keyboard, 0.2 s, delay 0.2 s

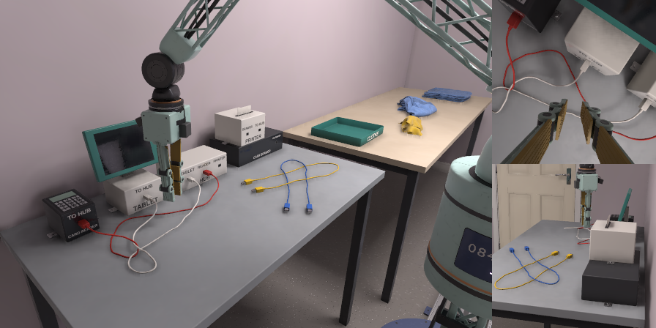R -210 447 853, -2 100 0, 29 1 96, 31. Camera 1358, 0 39 92, 100 -1 0

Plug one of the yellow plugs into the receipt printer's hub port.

> d39 f1 w25 k1 q6
